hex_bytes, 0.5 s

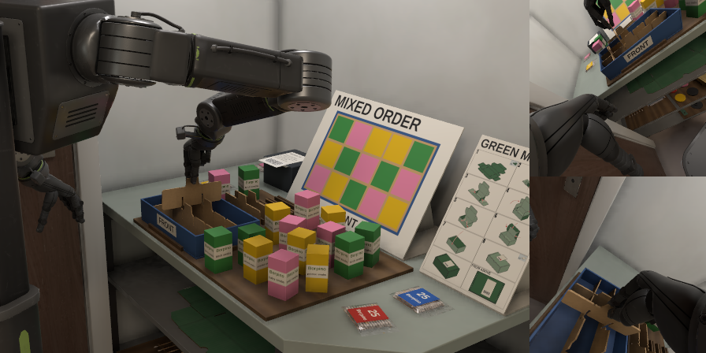R -158 552 1581, -8 100 -2, -41 -2 91, 0, tips 12 33 105, 20 42 106, 6 45 105, -9 36 47, -18 35 43. L -433 625 1493, -4 100 -7, -68 -8 -73, 81, tips 13 10 103, 18 -89 104, 3 -90 105, -11 -90 102, -24 -88 86. Base. Camera 678, 0 33 94, 100 0 0

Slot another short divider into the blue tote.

7E77FC8208077F5800FFF800800800800800800800800800800800800800800800800800800800800800000800800800800800800800800800800800800800800800800800800
